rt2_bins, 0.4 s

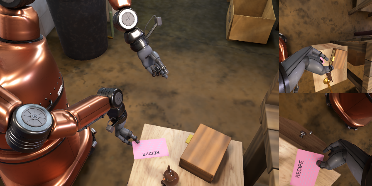R 504 11 556, 82 -11 -57, -56 7 -82, 19, tips 13 16 104, 13 59 105, 5 36 61, -9 34 54. L 572 144 817, 83 -48 -28, 10 -37 92, 11, tips 12 -22 105, 13 -56 105, 5 -36 63, -9 -34 55. Camera 704 -479 1394, -23 64 -73, 94 33 0

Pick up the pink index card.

0 126 126 131 126 109 128 216 127 129 129 128 128 128 128 128 129 128 128 129 128 128 128 128 128 128 219 128 128 128 128 128 128 128 128 128 128 128 128
